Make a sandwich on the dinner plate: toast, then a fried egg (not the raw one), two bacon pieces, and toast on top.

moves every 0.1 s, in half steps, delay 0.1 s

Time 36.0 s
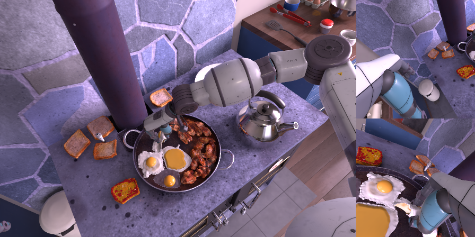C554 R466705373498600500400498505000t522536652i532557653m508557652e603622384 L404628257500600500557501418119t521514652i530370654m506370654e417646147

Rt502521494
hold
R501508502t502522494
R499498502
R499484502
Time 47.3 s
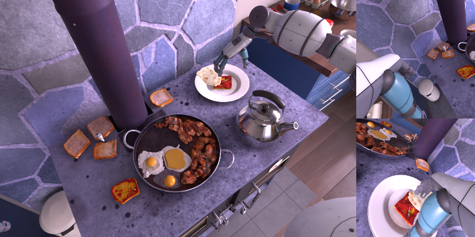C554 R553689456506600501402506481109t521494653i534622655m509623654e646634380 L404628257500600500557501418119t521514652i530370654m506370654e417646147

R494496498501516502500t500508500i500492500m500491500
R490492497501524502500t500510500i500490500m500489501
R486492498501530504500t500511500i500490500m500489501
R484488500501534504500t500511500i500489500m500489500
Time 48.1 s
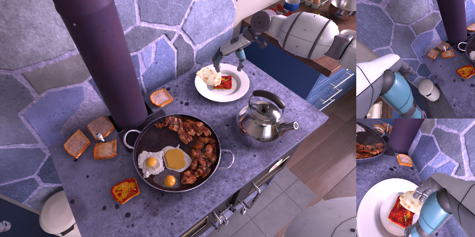C554 R548686455503600500402503519076t521511654i534607655m509607655e654630377 L404628257500600500557500418119t521514652i530370654m506370654e417646147

R485490496503538505500t500508500i500495500m500494500
R485490496501536504500t500501500i500499500m500499500
R484490498501536504500t500505500i500497500m500497500
R486492498503536503500t500496500i500501500m500502500e505480495
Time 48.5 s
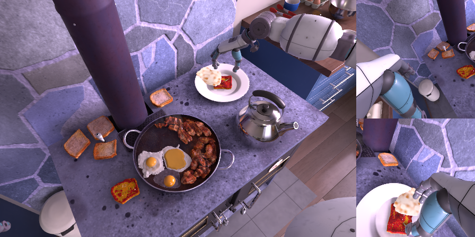C554 R544683455500600501411499546065t521516654i533602655m509601654e658627375 L404628257500600500557501418119t521514652i530370654m506370654e417646147

R488492497505536503500e508480494
R490492497506536502500e503484497
R492496498504536501500e499482498
R490496497504536501500e494484500
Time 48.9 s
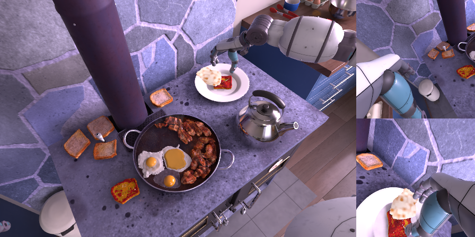C554 R542682455498600504427496568069t521513654i533603655m509603654e659624374 L404628257500600500557501418119t521514652i530370654m506370654e417646147

R490496497506536500500
R490494499506538500500
R492498498504538499500
R490496497504536499500
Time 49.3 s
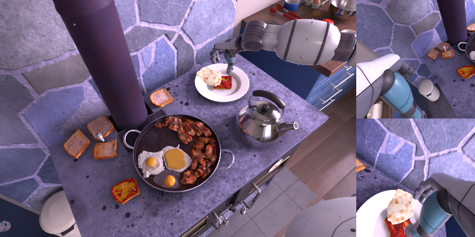C554 R540681454498600508449493586070t521513654i533603655m509603654e657621374 L404628257500600500557501418119t521514652i530370654m506370654e417646147

R490494497504536499500e471484509
R490494497504536499500e466480510
R490494497505536497500
R490496497505538497500
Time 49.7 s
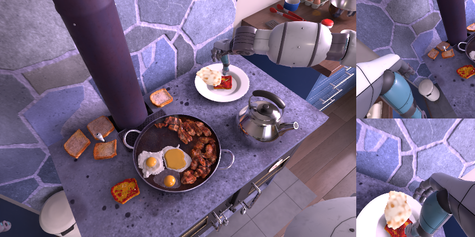C554 R538679454500599511474489596070t521513654i533603655m509603654e651618376 L404628257500600500557500418119t521514652i530370654m506370654e417646147

R490498497504538499500
R490498499504536499500
R490498499505536497500e447486513
R490496497505538497500e443482511
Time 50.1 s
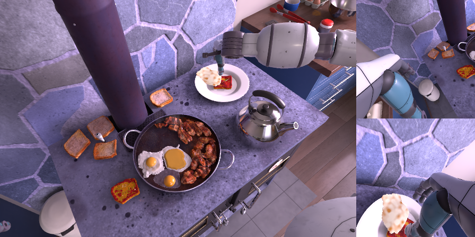C554 R536678454503599514502486599070t521513654i533603655m509603654e643616379 L404628257500600500557500418119t521514652i530370654m506370654e417646147

R490496497502538499500
R488496497502536499500
R490496499503536497500
R490496499505538497500
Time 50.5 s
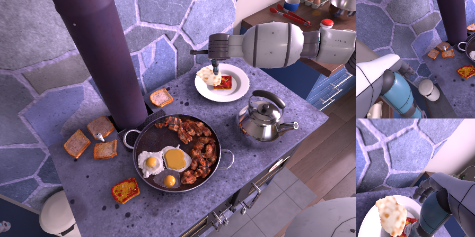C554 R534677454507598516529483594070t521513654i533603655m509603654e631614381 L404628257500600500557501418119t521514652i530370654m506370654e417646147

R490498499504538499500e440494507
R490498497502534499500e443494505
R490496497502530499500e449494503
R492498498502522499500e464502503
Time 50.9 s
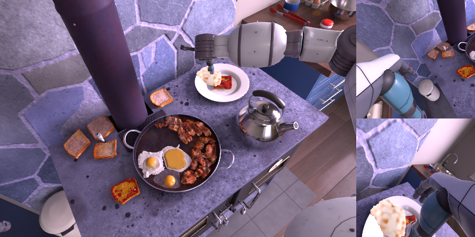C554 R533676454511598517553480582070t521513654i533603655m509603654e619613382 L404628257500600500557500418119t521514652i530370654m506370654e417645147

R496500499501514498500e477504502
hold
hold
hold
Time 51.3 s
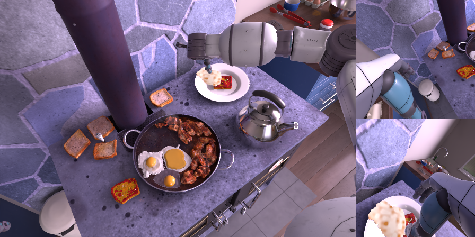C554 R532676453514598516562479575070t521513654i533603655m509603654e614613383 L404628257500600500557501418119t521514652i530370654m506370654e417646147

hold
hold
Re491472494
Re487452488
R499498498e481442485
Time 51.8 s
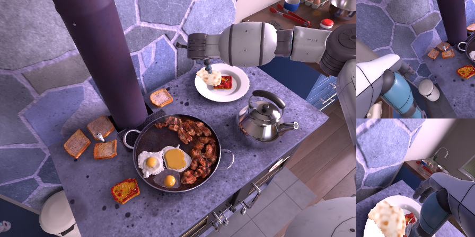C554 R532676454514598516562479575070t521513654i533603655m509603654e613611382 L404628257500600500557500418119t521514652i530370654m506370654e417646147

Re478442484
Re476442481
Re473442478
R500500500e469444477
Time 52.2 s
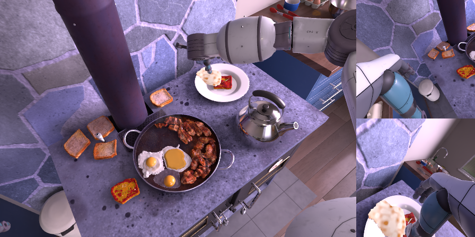C554 R532676453514598517562478575070t521513654i533603655m509603654e609599379 L404628257500600500557501418119t521514652i530370654m506370654e417646147

R500500500500502500500e467448477
Re466448474
Re471458478
hold
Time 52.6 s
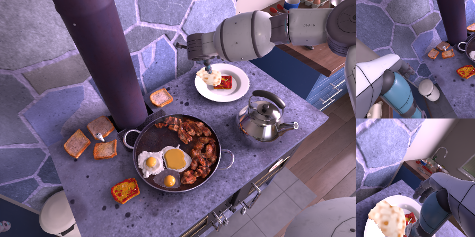C554 R532676453514598516563478575070t521513654i533603655m509603654e602587373 L404628257500600500557501418119t521514652i530370654m506370654e417646147

R500498500
hold
hold
hold
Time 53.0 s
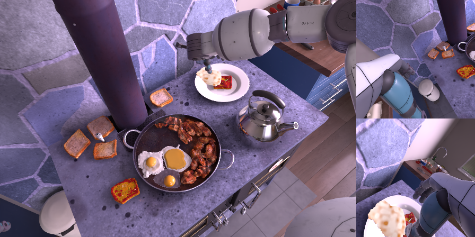C554 R532676453514598516563478575070t521513654i533603655m509603654e600584372 L404628257500600500557501418119t521514652i530370654m506370654e417646147

R500508500500496500500t500497500i500503500m500504500
R499526504498488501500t500496500i500504500
R500546506498480501500
R501562511498474501500
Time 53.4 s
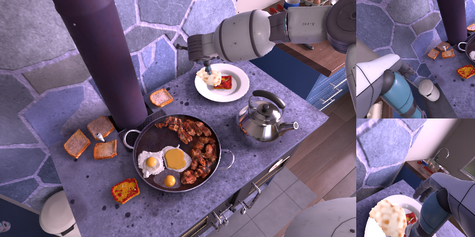C554 R531678454513598516560479577074t521511654i534605655m509606654e601586373 L404628257500600501557501418119t521514652i530370654m506370654e417646147

R501566511497472503500
R498558506497474503500
R499546504499482504500
R499538502
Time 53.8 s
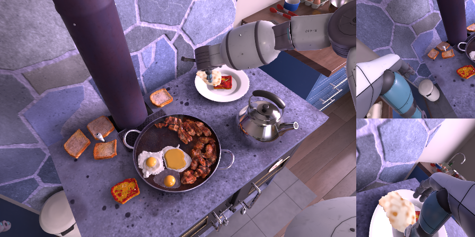C554 R531691456509598516544482588077t521509654i533607655m509607654e607592376 L404628257500600500557501418119t521514652i530370654m506370654e417646147

R501534502
R499530502
R501530502
R501528502
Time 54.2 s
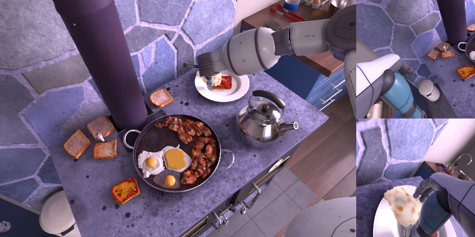C554 R531699456508598516541482589077t521509654i533607655m509607654e607596378 L404628257500600500557501418119t521514652i530370654m506370654e417646147

R500522500
R500514500
hold
hold
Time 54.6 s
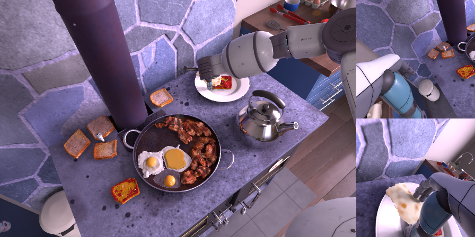C554 R531703456507598516541482589077t521510654i534607655m509607654e607599379 L404628257500600500557501418119t521514652i530370654m506370654e417646147

R500508500
Rt501499499
R500506500t501501500i500498500m500498500
R501506502503502497500t501505500m500497500
R501506504503504497500t501512500i500494500m500494499
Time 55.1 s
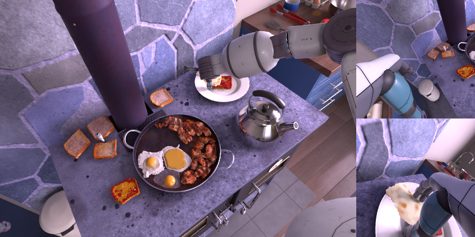C554 R531703456507598516541483589077t521509653i533606655m509606654e607599379 L404628257500600500557501418119t521514652i530370654m506370654e417646147

R500506506503506497500t501522499i499491500m500490499
R500506506504506499500t501521498i499490499m500490498
R500504506504506499500t501522496i499487498m500487498
R500502506503506497500i500489499m500489499
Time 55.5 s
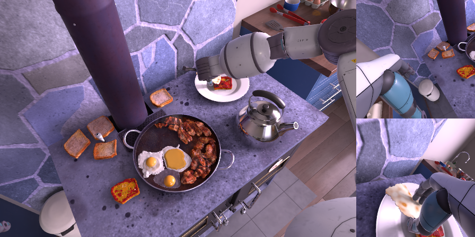C554 R531703457509598518544480587046t522530652i533597654m509596653e605599379 L404628257500600500557501418119t521514652i530370654m506370654e417646147

R499502504503506497500t500504500i500493500
R499504504502506499500t500498501i501498500m500497500
R498502506502508499500t499491502i501503500m500503501
R501502504502506499500t499485502i501507501m500507502
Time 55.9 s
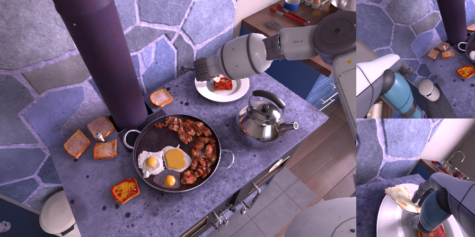C554 R531704459511598519548478585031t522537651i533588654m509588652e602600379 L404628257500600500557501418119t521514652i530370654m506370654e417646147

R499502502t499484502i500508501m500508502
Rt500484502m500506501
Rt500485501i500502500
Rt500486501
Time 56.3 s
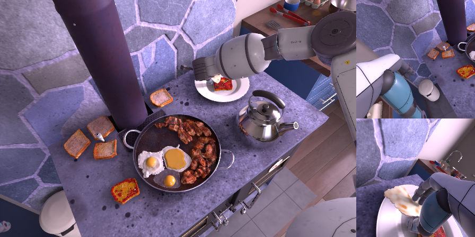C554 R531703459512597520550477584050t522526652i533596655m509596654e601601379 L404628257500600500557501418119t521514652i530370654m506370654e417646147

Rt499487501
Rt499488501
Rt499489501
R499502502500500500500t500494501i500499500m500499500
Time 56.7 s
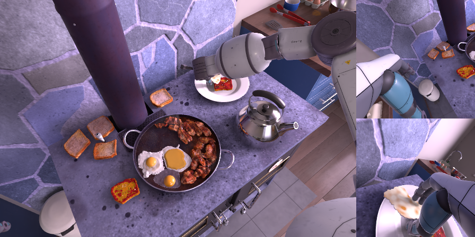C554 R531703459511597520550477584056t521520653i534596655m509596654e601600379 L404628257500600500557501418119t521514652i530370654m506370654e417646147

R500504500501502498500t500503500i500496500m500496500
R500506500503502497500t500505500i500495500m500495500e499512504
R501504498503502497500i500495500m500495500e504520507
R502502501503502497500t500505500i500495500m500495500e504520507
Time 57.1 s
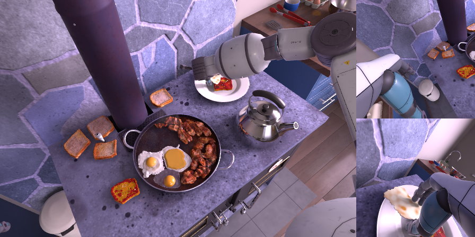C554 R531702459512597520551476583052t521521653i534592655m509592654e601601379 L404628257500600500557501418119t521514652i530370654m506370654e417646147

R500500500503502497500t500505500i500495500m500495500e503514505
R500498500502504499500i500495500m500495500e503514505
R498494499502504499500t500504500i500495500m500495500e501514504
R498494499502502499500t500505500i500495500m500495500e507514504
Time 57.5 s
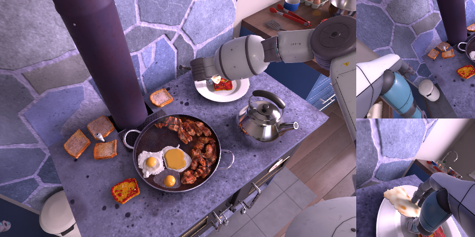C554 R531702459514597521553475581041t521525653i534586655m509587654e603605381 L404628257500600500557501418119t521514652i530370654m506370654e417646147

R500494500502502499500t500505500i500495500m500495500e505516505
R500494500502504499500t500505500i500495500m500495500e501514504
R501496498503504497500t500505500i500495500m500495500e501516504
R498494499t500505500i500495500m500495500e501514504
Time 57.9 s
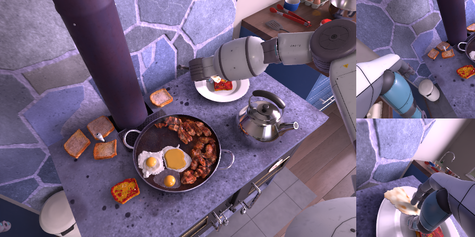C554 R531701459516596523554472579030t521531653i534580655m509580654e603608381 L404628257500600500557501418119t521514652i530370654m506370654e417646147

R499496498t500505500i500495500m500495500e507514504
R497496497t500505500i500495500m500495500e507514504
R497498495t500506500i500495500m500495500e505518505
R497500495t500506500i500495500m500495500e503516505
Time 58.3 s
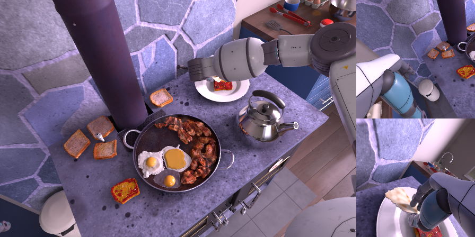C554 R531700458517596523554471579018t522536654i534574655m509574655e605611382 L404628257500600500557501418119t521514652i530370654m506370654e417646147

R497504495t500506500i500495500m500495500e505520505
R497502495t500506500i500494500m500495500e505520505
R497502497t500506500i500494500m500495500e507518504
R499502498t500506500i500494500m500495500e507518504
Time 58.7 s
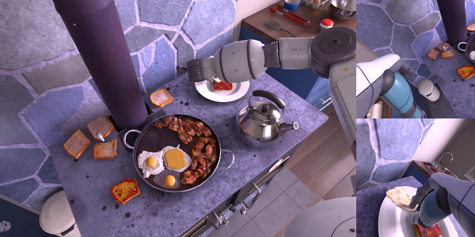C554 R530700457517596523554471579005t522543654i534568655m509568655e606615383 L404628257500600500557501418119t521514652i530370654m506370654e417646147

R499502498t500507499i500493499m500494499
Rt500507499m500494500
Rt500504499m500498499
Rt501512497i498494498m499495498
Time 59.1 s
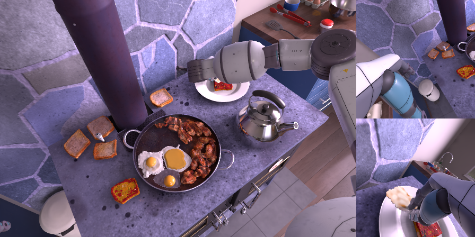C554 R530700457517596523554471579000t521545654i535564655m509564656e607617384 L404628257500600500557501418119t521514652i530370654m506370654e417646147

Rt502522492i496489496m498491494
Rt503531488i495485494m498487493
hold
Rt503527489
hold
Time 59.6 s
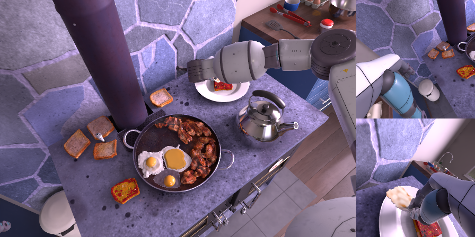C554 R530700457517596523554471579000t521550653i534563655m508563654e607617384 L404628257500600500557501418119t521514652i530370654m506370654e417646147

hold
R501482502498500501500
R503466505495500505500
R503454505494500507500
R505454505492498508500e522480496
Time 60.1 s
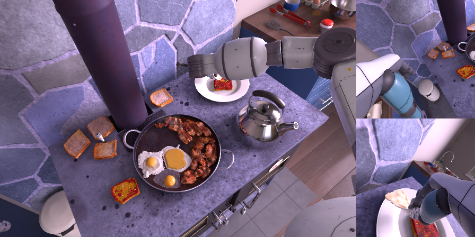C554 R530696457515597521555475580000t521550653i534563655m508563654e609616383 L404628257500600500557501418119t521514652i530370654m506370654e417646147

R503452505487494509500e529476493
R503450505483488510500e537480493
R504446507480484511500e539482494
R504442507478482513500e539486494
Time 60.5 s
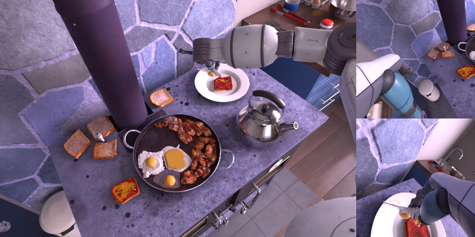C554 R530685458507599511551487585000t521550653i534563655m508563654e615611382 L404628257500600501557501418119t521514652i530370654m506370654e417646147

R504444507478482513500e535486493
R505450505480484511500
R503460505485488508500
R501474502490492506500
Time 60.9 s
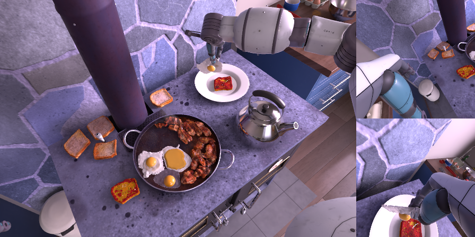C554 R531674459499600496540504591000t521550653i534563655m508563654e622608381 L404628257500600500557501418119t521514652i530370654m506370654e417646147

R499488502495496505500
hold
R500500500
hold
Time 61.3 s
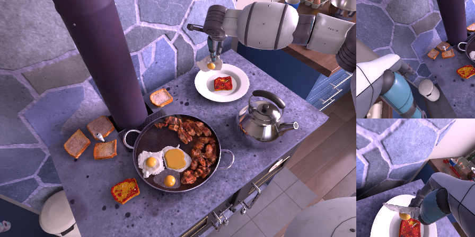C554 R531671459496600492538508592000t521550653i534563655m508563654e624608381 L404628257500600500557501418119t521514652i530370654m506370654e417646147

hold
hold
hold
hold
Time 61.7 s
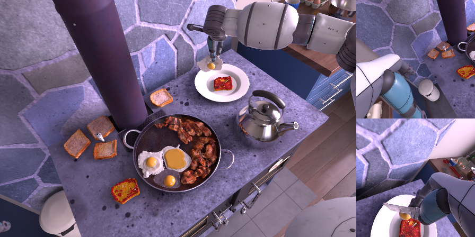C554 R531671459496600493538508592000t521550653i534563655m508563654e624608381 L404628257500600500557501418119t521514652i530370654m506370654e417646147

hold
hold
hold
hold
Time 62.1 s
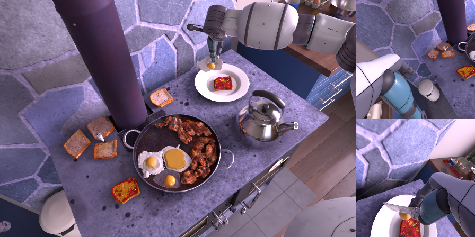C554 R531671459496600493538508592000t521550653i534563655m508563654e624608381 L404628257500600500557501418119t521514652i530370654m506370654e417646147

hold
hold
hold
hold
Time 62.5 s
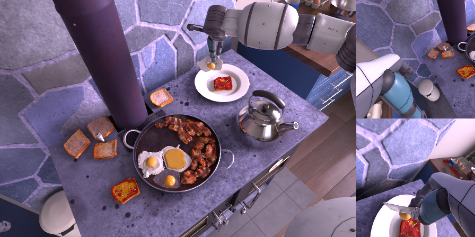C554 R531671459496600493538508592000t521550653i534563655m508563654e624608381 L404628257500600500557501418119t521514652i530370654m506370654e417646147

hold
hold
hold
hold
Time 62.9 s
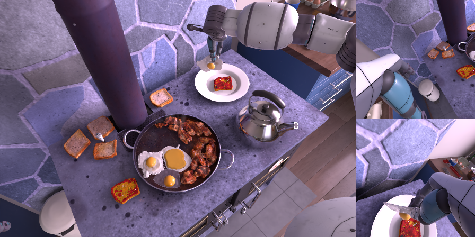C554 R531671459496600493538508592000t521550653i534563655m508563654e624608381 L404628257500600500557501418119t521514652i530370654m506370654e417646147

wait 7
R511506497489496501500
R522510494478492504500
R531514494473490509500
R533514492470490511500
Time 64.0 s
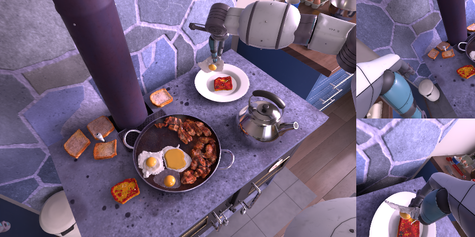C554 R533673458496599485535516592000t521550653i534564655m508563654e625610381 L404628257500600500557501418119t521514652i530370654m506370654e417646147

R534516490468490510500
R532516490468490510500e518520501
R532516490468488510500e514520502
R531516492471488509500e510522503
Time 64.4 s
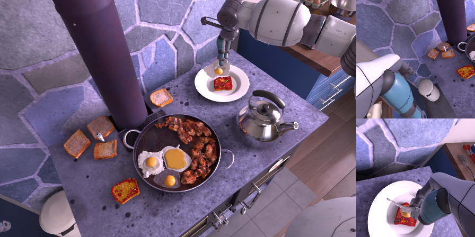C554 R540676455490592462526539588000t521550653i534564655m508563654e631614381 L404628257500600501557501418119t521514652i530370654m506370654e417646147

R527514493475492508500e506516502
R518508495482494505500
R509506496491496504500
R502500499
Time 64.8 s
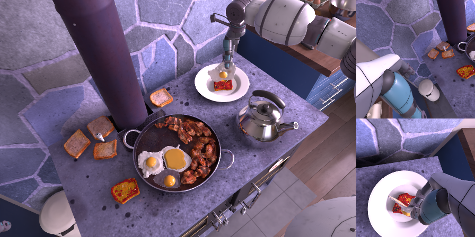C554 R545679452489583445517556581000t521551653i534564655m508563654e632618382 L404628257500600500557501418119t521514652i530370654m506370654e417646147

hold
hold
hold
hold
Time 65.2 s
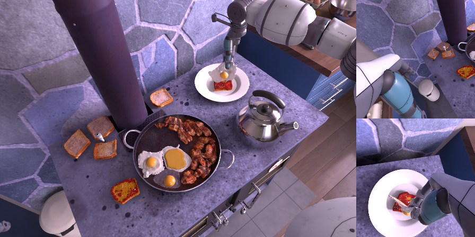C554 R546679452488582444516557580000t521551653i534564655m508563654e632618382 L404628257500600500557501418119t521514652i530370654m506370654e417646147

hold
hold
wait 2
R496498484498500499500
R494498469
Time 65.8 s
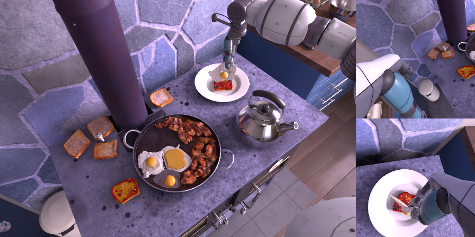C554 R546679452488582444516557580000t521551653i534564655m508563654e632618382 L404628257500600500557501418119t521514652i530370654m506370654e417646147

R494502469501502498500
R498506479
R500514500
R503518519
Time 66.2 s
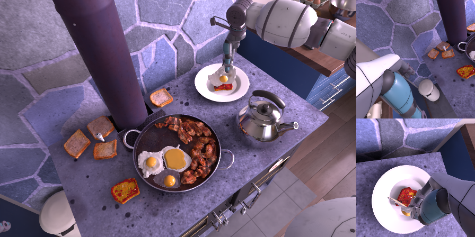C554 R545679446489582444518557580000t521551653i534564655m508563654e635618381 L404628257500600500557501418119t521514652i530370654m506370654e417646147

R504520530498500501500
R506516531
R507516529
R505520526
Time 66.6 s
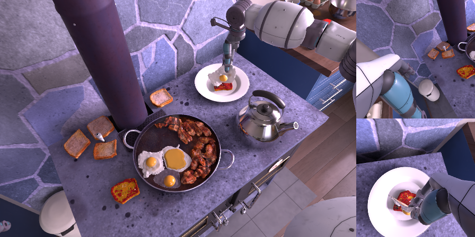C554 R545683452488581443517558580000t521551653i534564655m508563654e632621382 L404628257500600500557501418119t521514652i530370654m506370654e417646147

R506524524
R504526522
R505528520e486508505
R504528518e489504501
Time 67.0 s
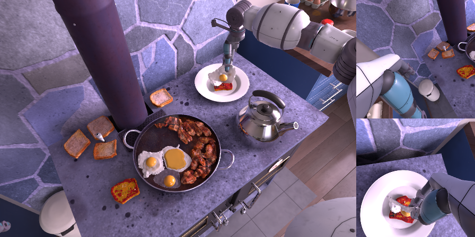C554 R547688457488581443517558580000t521551653i534564655m508563654e629624383 L404628257500600500557501418119t521514652i530370654m506370654e417646147

R503528513
R502528509
R500526506
R501526504
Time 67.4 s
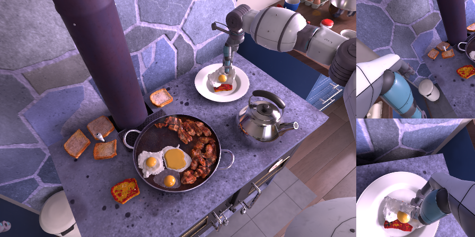C554 R547694460488581443517558580000t521551653i534564655m508563654e626625384 L404628257500600500557501418119t521514652i530370654m506370654e417646147

R501522504
R501520504
R501514502
hold
